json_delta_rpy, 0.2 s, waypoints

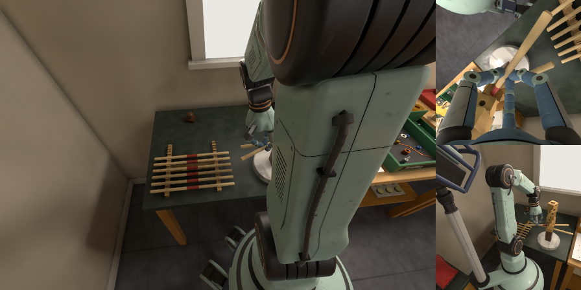R 141 -252 198, -28 -3 -96, 89 -39 -24, 5, tips 0 -15 145, 6 6 142, -5 6 143. Base. Head -52 51. Camera 22 150 682, 39 -49 -78, -79 -62 0

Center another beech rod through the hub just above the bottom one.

{"arm": {"position": {"x": -4.2, "y": -10.9, "z": 0.0}, "grip": 0.00, "thumb": {"thumb_x": 0.0, "thumb_y": 15.1, "thumb_z": -8.0}, "index": {"index_x": -12.4, "index_y": -10.0, "index_z": -8.9}, "middle": {"middle_x": 12.2, "middle_y": -10.1, "middle_z": -9.8}}, "base": {"forward": -0.1, "left": 0.0, "turn_left": 0.0}}
